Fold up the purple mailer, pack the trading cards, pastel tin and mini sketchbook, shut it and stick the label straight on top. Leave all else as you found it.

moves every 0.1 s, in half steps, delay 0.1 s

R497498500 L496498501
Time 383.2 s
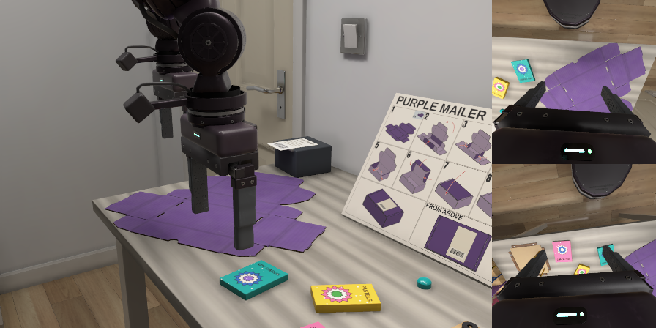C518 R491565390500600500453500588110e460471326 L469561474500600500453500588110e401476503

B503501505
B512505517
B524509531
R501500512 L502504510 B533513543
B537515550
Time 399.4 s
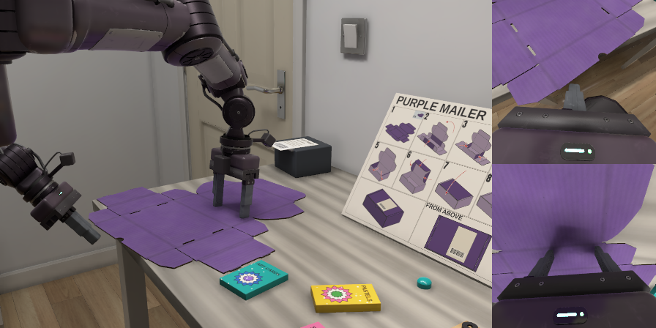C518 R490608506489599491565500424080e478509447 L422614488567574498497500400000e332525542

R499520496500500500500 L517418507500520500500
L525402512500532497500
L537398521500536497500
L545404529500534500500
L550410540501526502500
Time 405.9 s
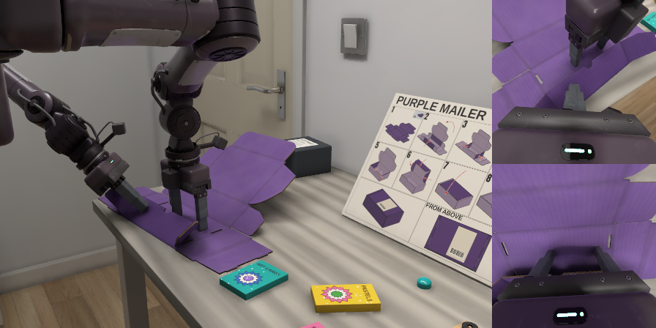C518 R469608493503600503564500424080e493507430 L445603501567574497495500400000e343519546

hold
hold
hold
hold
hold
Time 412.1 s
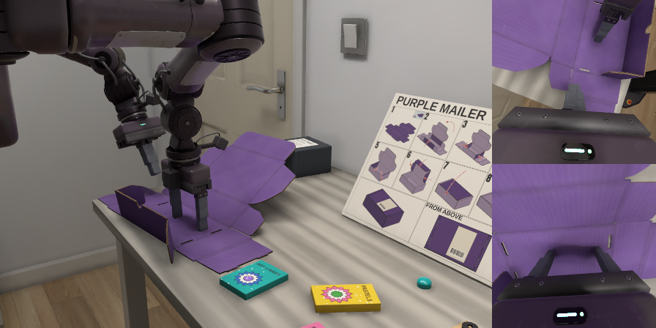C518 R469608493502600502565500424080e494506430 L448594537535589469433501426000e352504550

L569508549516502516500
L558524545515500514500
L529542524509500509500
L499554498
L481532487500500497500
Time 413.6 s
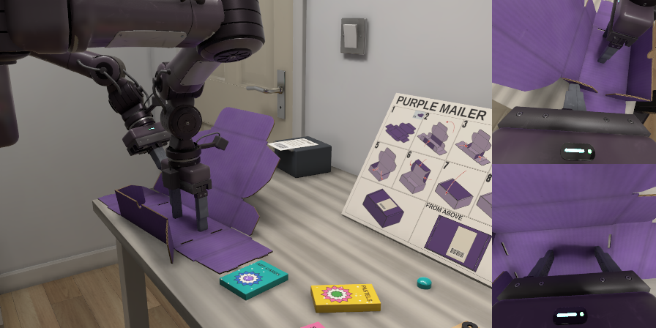C518 R469608493502600502565500424080e494506430 L455595530549578461437501422000e352509549

L539516455478480469500
L536522467486482480500
L531524481495486493500
L526524492499492498500
L519522496
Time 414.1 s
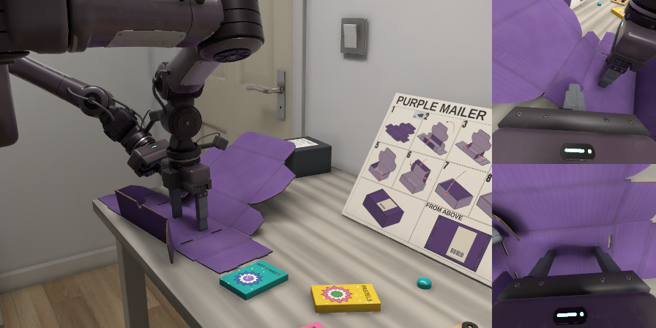C518 R469608493502600502565500424080e494506430 L465600520570560461451500413000e349520547

L512512499
hold
hold
L500496500
L489478505500504500500
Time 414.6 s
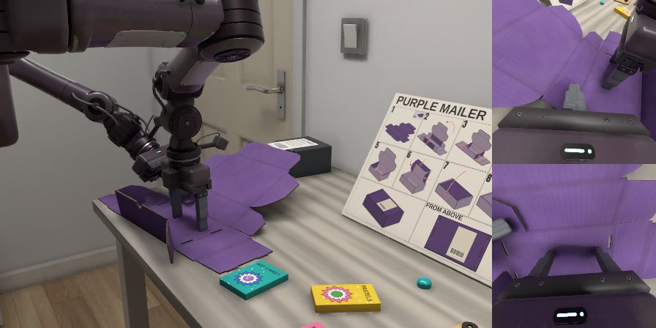C518 R469608493502600502565500424080e493506430 L467602520570560462452500412000e352522547

L479462512500508500500
L482474510
hold
L500500497
hold
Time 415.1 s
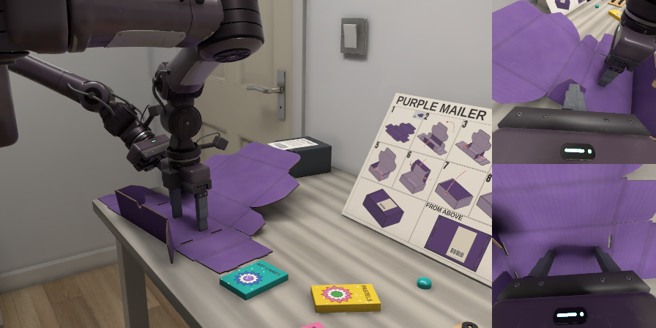C518 R469608493502600502565500424080e493506430 L463597522569560459449500414000e348518548

hold
L479476505507508510500
L458452513513514518500e483448507
L449448511515514521500e482446505
R498514494500498500460 L448456500513516522540e491454504
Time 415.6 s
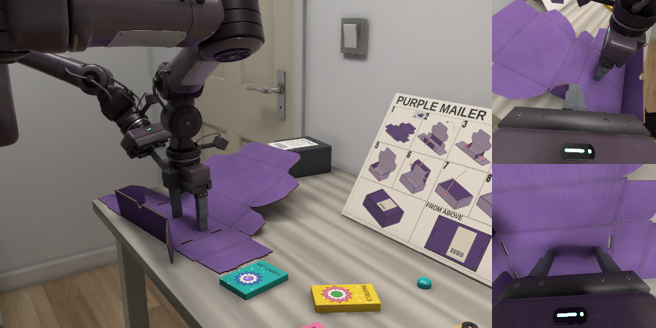C518 R469608493502600502565500424080e493506430 L457590524561568459443501418000e346513548

R499492488500498500460 L449466480513516522540
R498466484502496499460 L448478458513516522540
R499442481510480498500 L452488439513516522540
R498436472518464497460 L458496427513516522540
R501436453520458498460 L473512424513516522540
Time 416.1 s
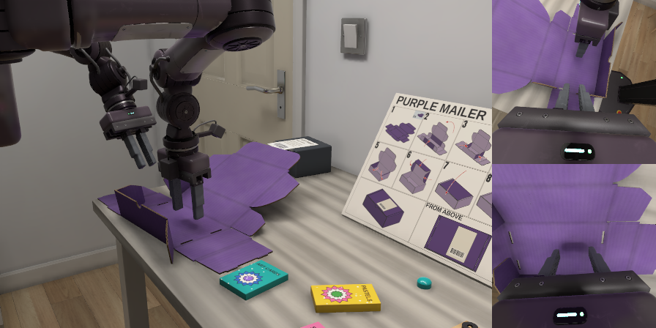C518 R469599490503600507573503431049e496502425 L444584515539584461432498427024e344504549

R503438434520456498460 L488526428513516522538
R501448421520456498460 L499538425513516522500
R495462413520456498500 L508546431512514521500
R483478414520456498500 L517560468508508511500
R477490418519456496500 L525570507
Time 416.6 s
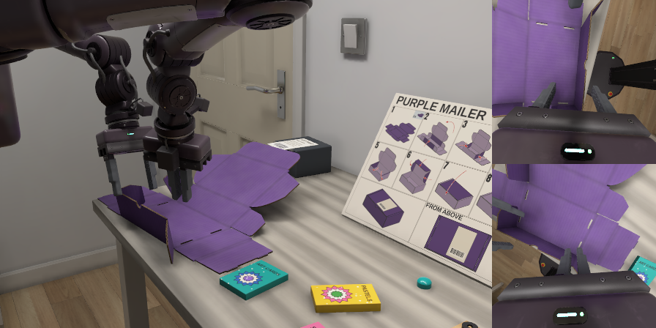C518 R469585470498596528594511469003e505494394 L443593496516593468423492437070e366504549

R471502425518456497500 L521560519500500500500e533522491
R468510430519456499500 L512546516
R470520440520456498500 L506536508
R474530457522456497500 L501530502
R481540484522456497500 L499522498
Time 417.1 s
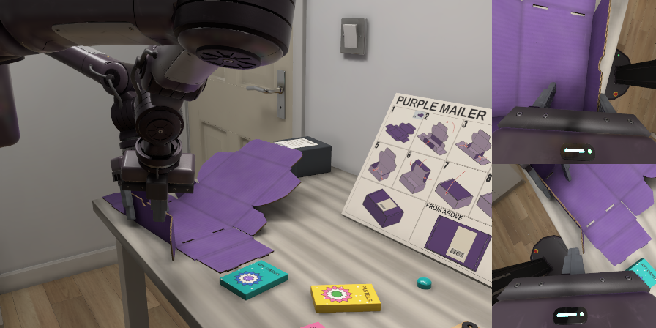C518 R461588451486589543599510512000e498500358 L447606499516594469423492437069e374510547

R489548508519456496500
R495552523519454496500
R494550526519458496500
R496530515512474499500 L497520500
R498508504
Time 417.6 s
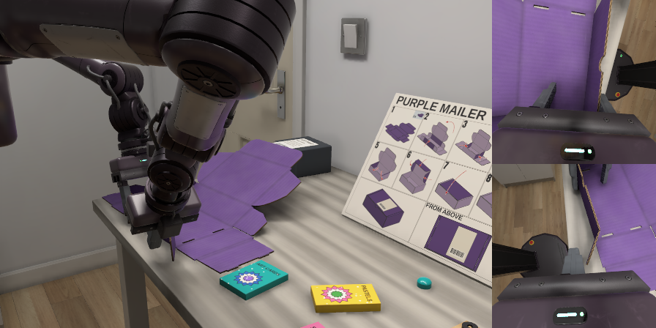C518 R458601454470581550586501551000e496506356 L447607499518594470423494436068e373510547

hold
hold
R501500502
hold
R521500502
R557500501502502499500
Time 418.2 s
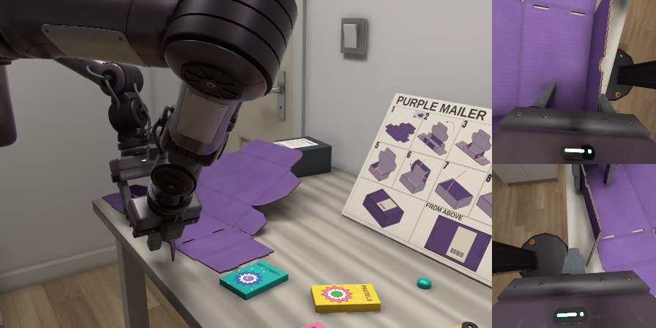C518 R458601454469581550585501552000e497506357 L447607499518594470423494436069e373510547

R572498505502504499500
R561496513504502502500
R547498528507500503500
R539498541508500504500
R528496554509502506500
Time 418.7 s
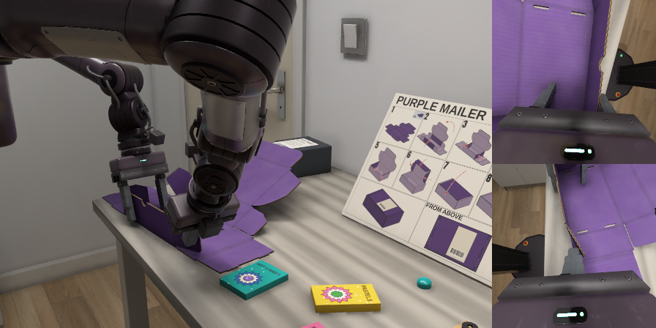C518 R474601458469578554586499551000e497506357 L447607499518594470423494436068e373510547

R514498561509502506500
R498500560511502505500
R485502555511504505500
R472506544509506506500
R467508536509506506500
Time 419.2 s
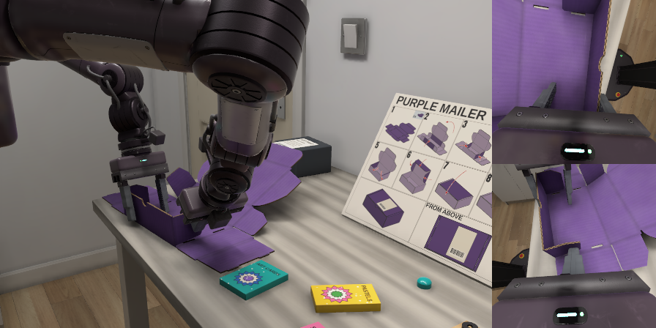C518 R474601473466571561587500549000e501509367 L447607499518594470423494436069e373510547

R461508525507504503500
R457508516
R459508507500502500500
R464504501
R475502496
